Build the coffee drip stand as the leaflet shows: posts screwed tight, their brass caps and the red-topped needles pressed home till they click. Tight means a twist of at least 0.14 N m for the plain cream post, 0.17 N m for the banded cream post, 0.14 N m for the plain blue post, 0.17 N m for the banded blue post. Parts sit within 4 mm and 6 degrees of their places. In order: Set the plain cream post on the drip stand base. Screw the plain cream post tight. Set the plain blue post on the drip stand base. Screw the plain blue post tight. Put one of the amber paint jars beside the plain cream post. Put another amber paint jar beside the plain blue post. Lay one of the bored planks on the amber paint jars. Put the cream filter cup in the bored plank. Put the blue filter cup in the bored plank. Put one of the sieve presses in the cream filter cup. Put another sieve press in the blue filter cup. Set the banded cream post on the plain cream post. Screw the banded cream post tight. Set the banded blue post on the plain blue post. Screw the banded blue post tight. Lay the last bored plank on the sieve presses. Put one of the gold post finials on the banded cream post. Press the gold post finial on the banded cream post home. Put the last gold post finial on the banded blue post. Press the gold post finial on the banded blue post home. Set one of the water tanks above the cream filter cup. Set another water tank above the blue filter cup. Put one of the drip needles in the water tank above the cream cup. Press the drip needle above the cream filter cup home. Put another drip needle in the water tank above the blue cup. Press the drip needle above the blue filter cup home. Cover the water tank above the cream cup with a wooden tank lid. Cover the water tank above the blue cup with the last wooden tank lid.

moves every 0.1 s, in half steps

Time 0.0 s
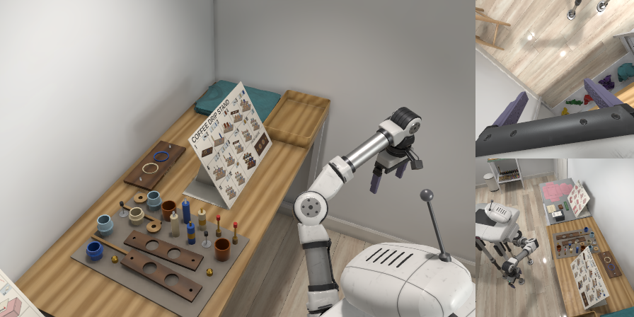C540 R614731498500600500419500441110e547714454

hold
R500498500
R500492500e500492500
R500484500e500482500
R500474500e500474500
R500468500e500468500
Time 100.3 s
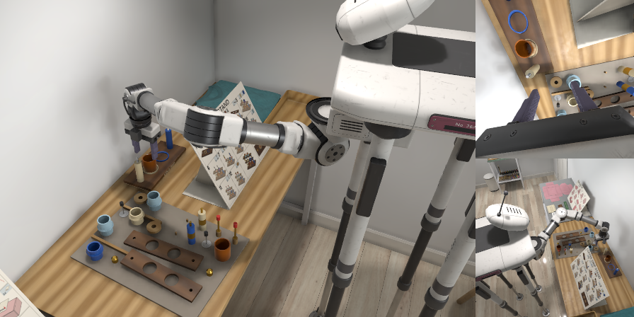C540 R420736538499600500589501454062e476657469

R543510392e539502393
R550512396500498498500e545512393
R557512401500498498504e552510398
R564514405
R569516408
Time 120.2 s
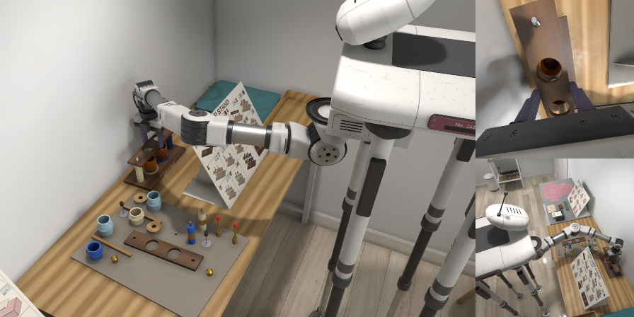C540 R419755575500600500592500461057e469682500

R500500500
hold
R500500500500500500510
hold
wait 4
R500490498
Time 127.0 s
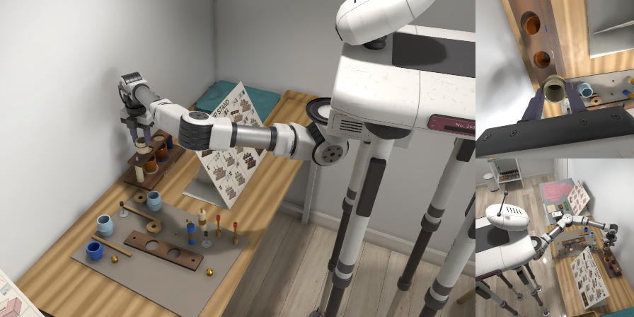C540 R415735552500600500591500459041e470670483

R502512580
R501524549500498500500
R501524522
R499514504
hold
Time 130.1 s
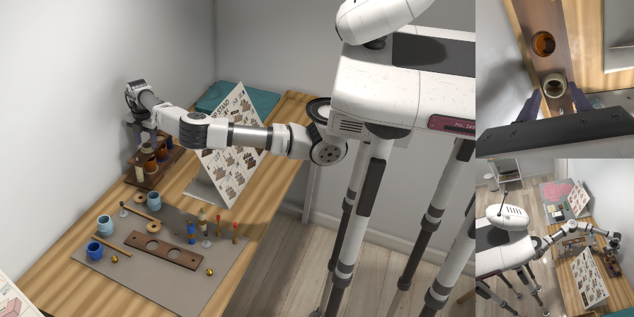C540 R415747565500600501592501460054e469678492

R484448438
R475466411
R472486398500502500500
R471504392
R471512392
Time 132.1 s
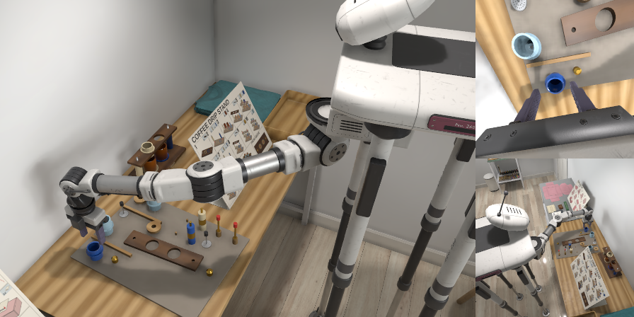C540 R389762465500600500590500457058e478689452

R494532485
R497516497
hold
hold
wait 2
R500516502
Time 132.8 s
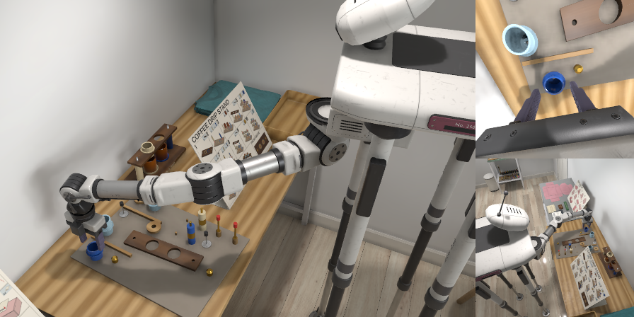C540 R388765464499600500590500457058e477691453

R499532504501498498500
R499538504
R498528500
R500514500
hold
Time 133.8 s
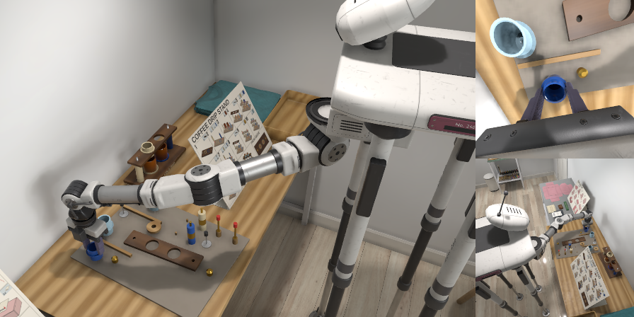C540 R388772464500600500590500457041e476695456

hold
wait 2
R500500500502500500496
hold
R500500502500500500500
hold
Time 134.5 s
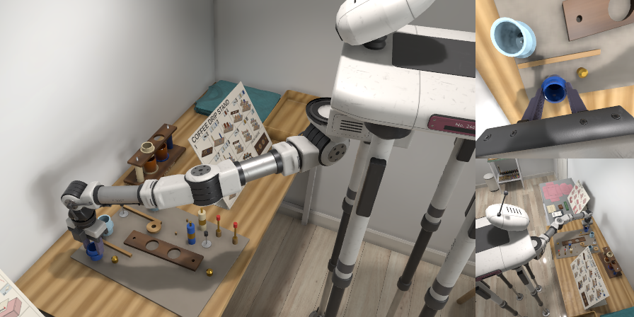C540 R388772464501600500590500457041e476695456

R500500500
hold
hold
hold
R500480502500500500505
R501456506
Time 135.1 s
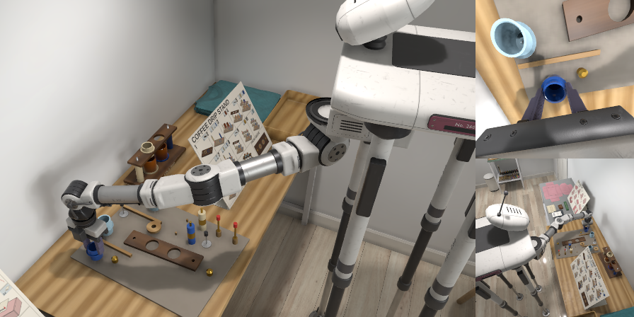C540 R388771464501600500590500457040e476695456

R505428521
R512418542
R520422567
R525436582
R528452596e502460501
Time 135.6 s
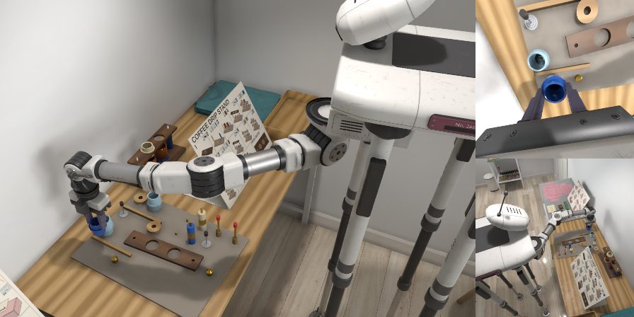C540 R391754474500600500590500457040e478683452

R530462602e498464511
R531472606e492472520
R531476608502498500500
R531478608
R531478606
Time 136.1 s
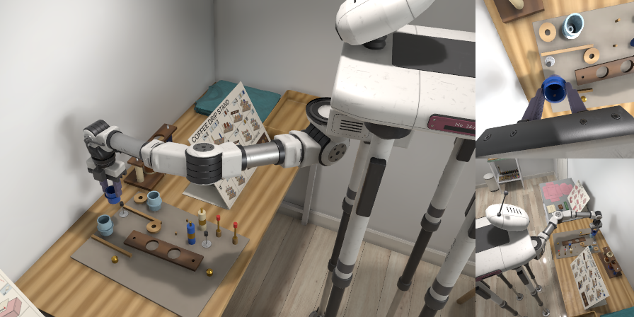C540 R399745503500600501591500458040e476676456

R531478606
R531478606
R531478606
R531478606500498498500
R531478606
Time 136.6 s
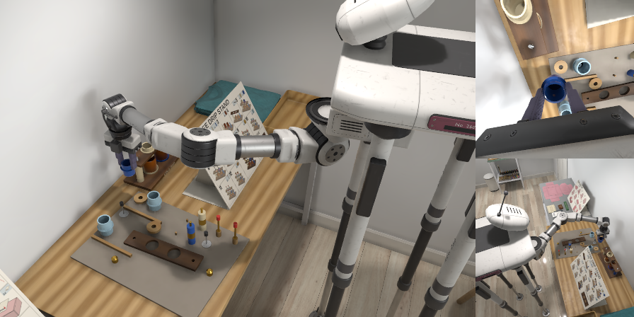C540 R407740530501600501591500459040e473673468

R531478608
R531478606
R531478606
R531478606
R531480608
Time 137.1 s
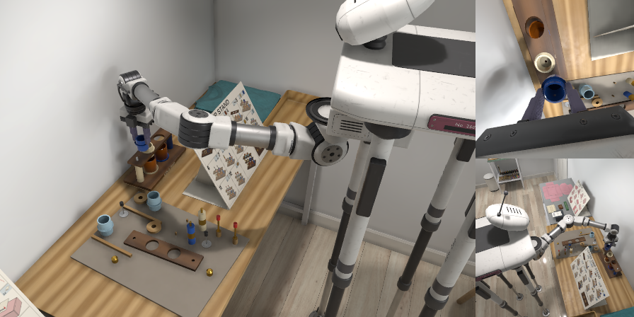C540 R415734557501600501591499459040e470671485

R531486608
R531494606
R525512593500498500500
R522528577
R513532546
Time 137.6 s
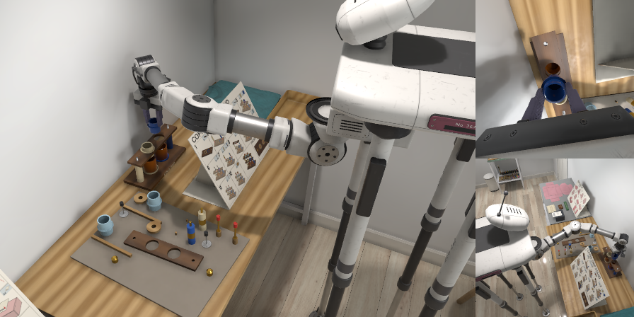C540 R421734580501600500592499460040e470673505

R507526521
R500514502
R500506500
hold
hold
hold
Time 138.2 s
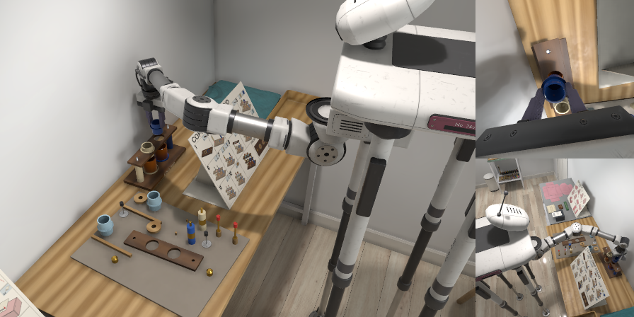C540 R422739584501600501592499460040e471675508

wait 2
R502516500
R504530499502500500500
R504536499
R501528498
R500530500
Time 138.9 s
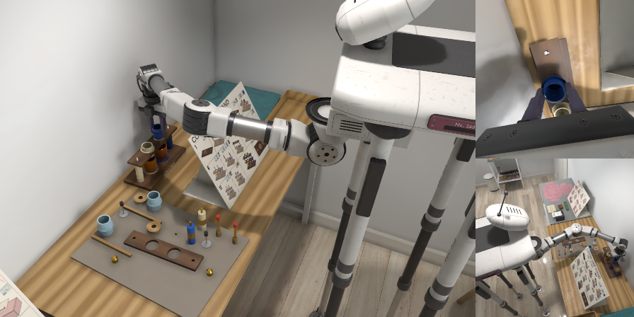C540 R423744584501600501592499460040e470677507

R500534500
R500534500
R500528500
R500516500
hold
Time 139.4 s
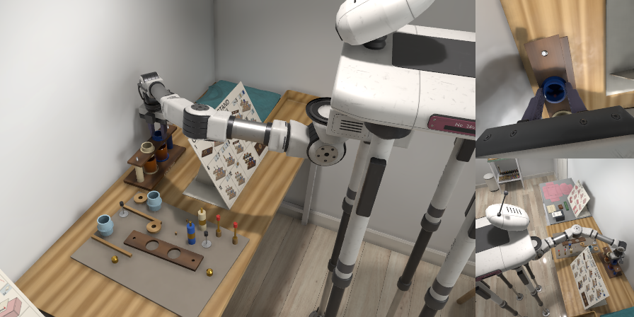C540 R423752584501600501592499460040e470681507

hold
R500500500500500500512
hold
hold
hold
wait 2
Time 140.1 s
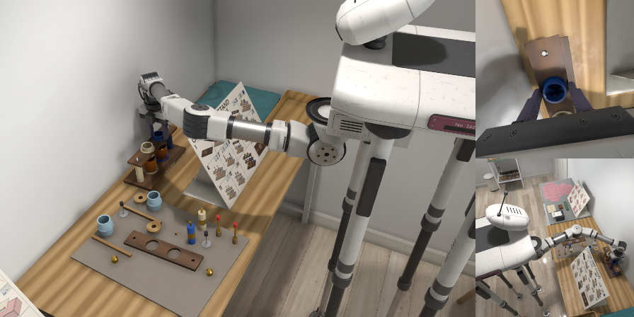C540 R423752584501600501592499460052e470681507

R500490498500500500496
R498470492
R489456470
R479456435
R470470404
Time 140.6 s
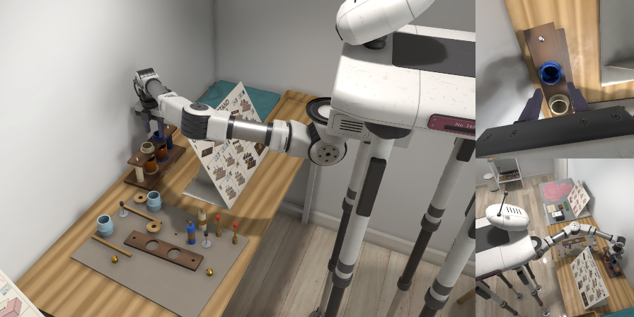C540 R421745578501600502592500460048e469677501

R466486389498500500496
R465498385
R465504385500500500497
R465508383500500500495
R465510383500500500496
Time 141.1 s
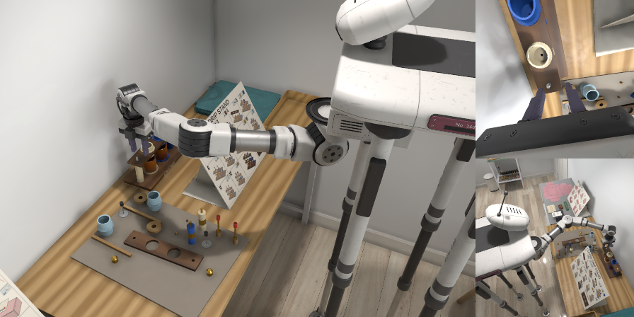C540 R411744546500600501592500460037e470675479

R465510385498500500495
R464512387
R464520389500500500495e514504445
R466534389
R471548402
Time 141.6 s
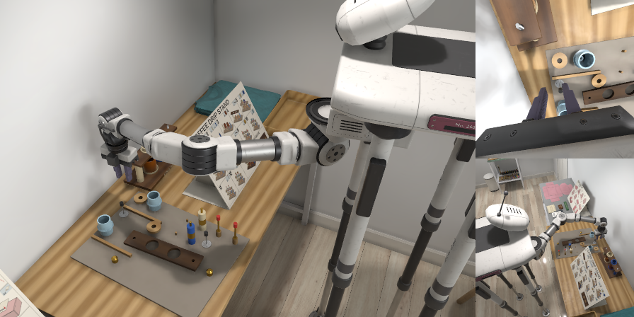C540 R404748521500600501592500460029e474677464

R477566425498500500500
R485566454
R493552477
R498528492
R500512500
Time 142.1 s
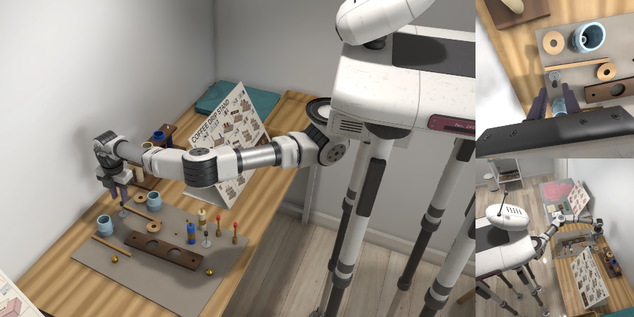C540 R400762509500600500592500460029e474684460

hold
hold
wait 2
R500516502
R500532502500498500500
R502538501
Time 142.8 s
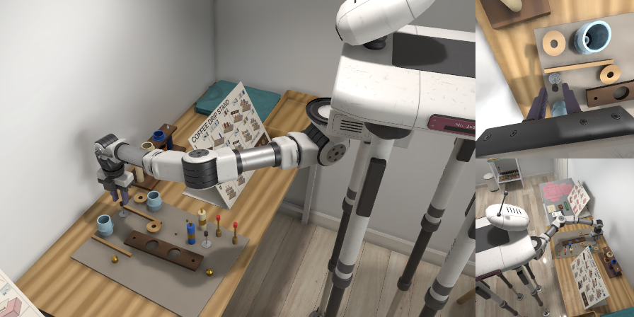C540 R400765509500600500592500460029e474686461

R500528500
hold
R500504500
hold
R500500500500500500471
hold
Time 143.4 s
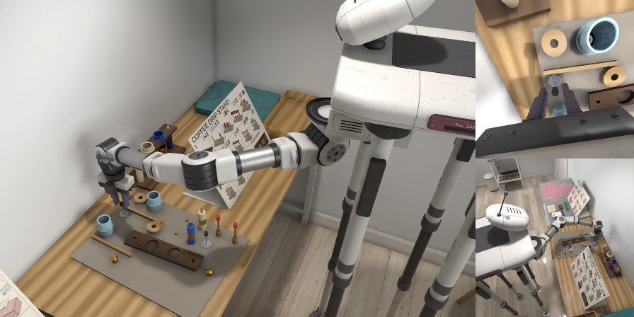C540 R400769509500600500592500461029e474688461

hold
hold
hold
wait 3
R500480500
R501458506
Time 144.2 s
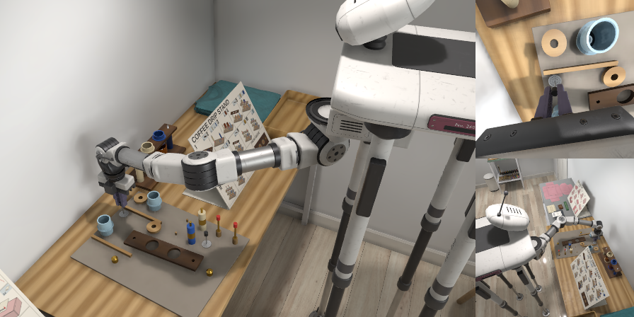C540 R400768509500600500592500461011e474687461

R504434519
R510422537
R515418558
R519424572
R521432581
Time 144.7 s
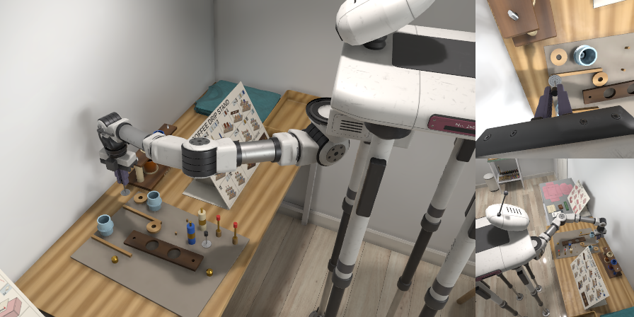C540 R403749520500600500592500461011e473677464

R522438585
R522442587500502500500
R525446591
R525446591
R523450591
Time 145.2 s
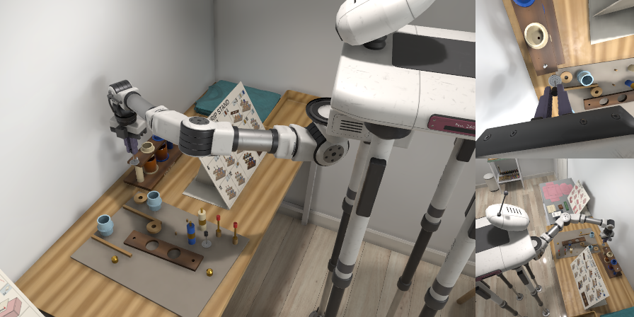C540 R408736540500600500592500460011e471670477

R524454593
R523462593
R521482583
R517502566502500500500
R511518539
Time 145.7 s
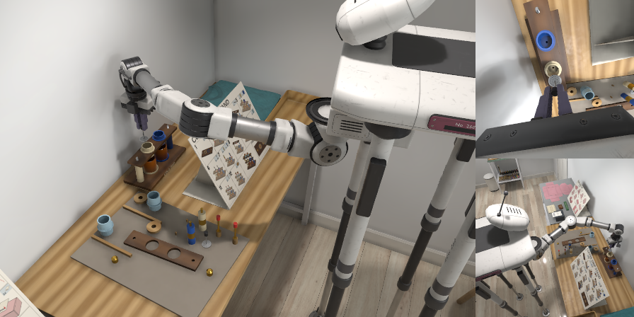C540 R415727564500600500592500460011e470668492

R504522518
R501516504
hold
hold
hold
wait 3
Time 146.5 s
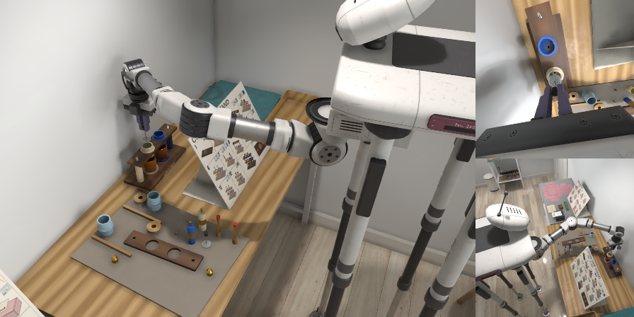C540 R415730566500600501592500460011e470669493

R500516500
R500530500498500500500
R500536500
R500528502
R500528500
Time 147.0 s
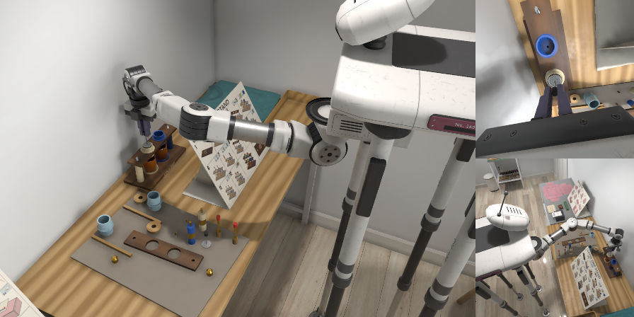C540 R415736566500600500592500460011e470672494

R500532500
R500540500
R500542500
R500536500
R500526500
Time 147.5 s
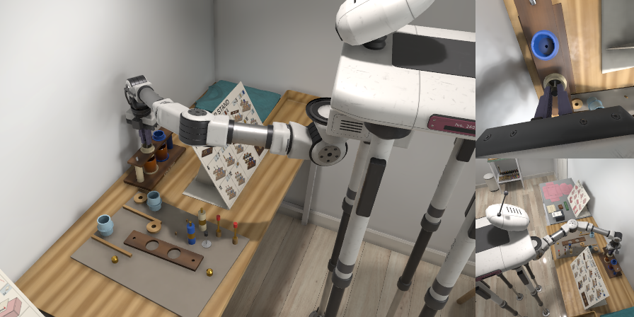C540 R415746566500600500592500460011e469677494

R500514500
hold
hold
R500500500500500500513
hold
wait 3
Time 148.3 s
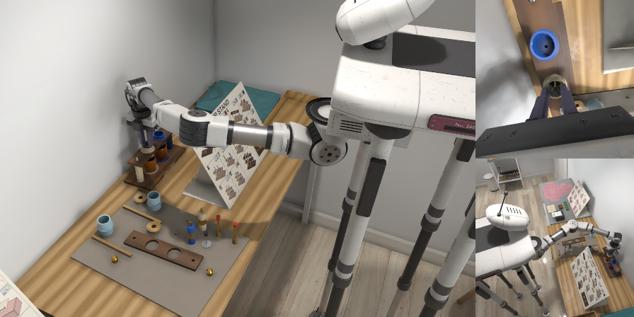C540 R415747566500600500592500460024e469678494

hold
R500496498
R501478496
R503458487500502500500
R511450458500506500500
R519454424500512500500
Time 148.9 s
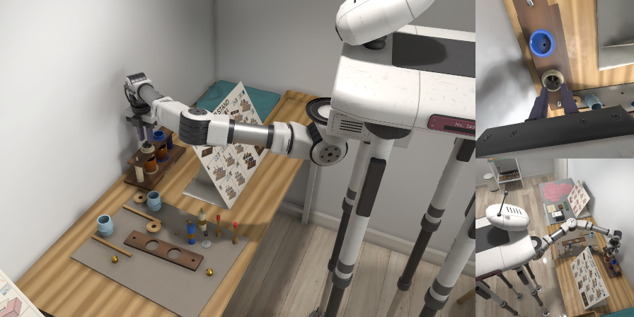C540 R416742564500600500591500459024e469674490

R526470398500514500500
R530484388500516500500
R534496388500516500500
R538502389500516498505
R544504389500516498500
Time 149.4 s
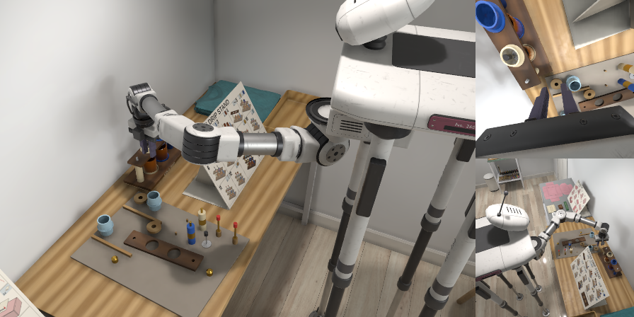C540 R424737536499600500584501447024e476668462

R551506392500516498500
R558506396500516500500e557484401
R563508399500516500500e564482405
R568510404500518498500e568488411
R573512407500518498500
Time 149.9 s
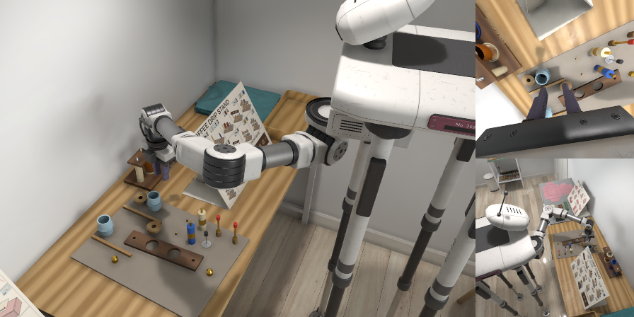C540 R437738512499600500577501436029e491664437

R578512412500516498500
R582514418500516498500
R584514421500516500500
R587518424500516500500
R586530429500514498500
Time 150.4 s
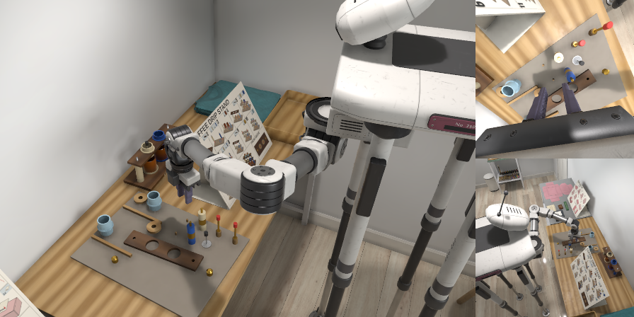C540 R459743489499600501566501424029e513663418

R579546435500514498500
R563566451500510498500
R544574467500508500500
R523562482
R508540492
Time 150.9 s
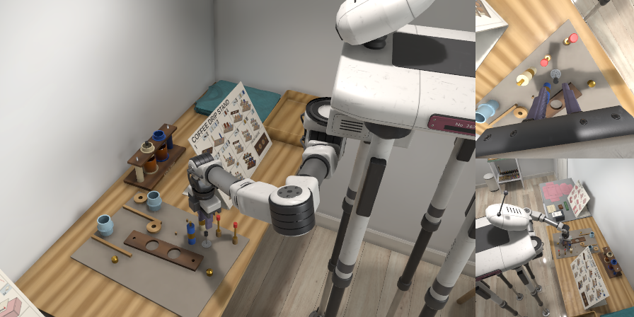C540 R474757477500600500559501419029e527669409

R502518500
R500506500
hold
hold
hold
R498512500
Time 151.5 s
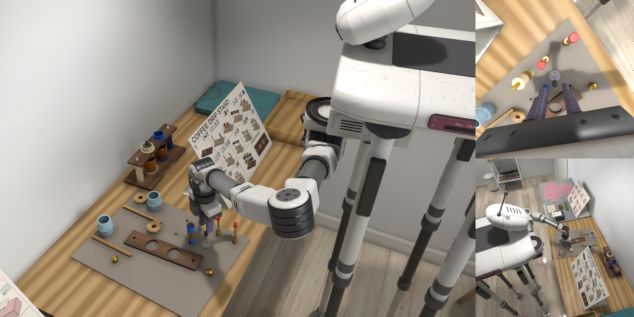C540 R474760477500600500559500419029e526671409

R496526499500500498500
R498536499
R498538500
R500532502
R500520500
